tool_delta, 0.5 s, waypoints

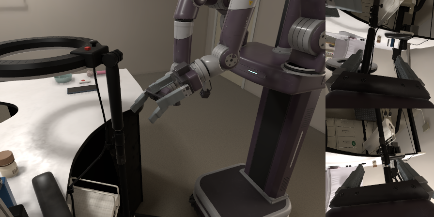R -68 398 719, -62 53 -58, 68 1 -73, 94. L -13 274 602, -87 45 -21, 24 2 -97, 94. Camera 1241, 0 47 88, 100 -1 0

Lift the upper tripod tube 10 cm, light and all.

R539517593460478482500 L502461567508447504500
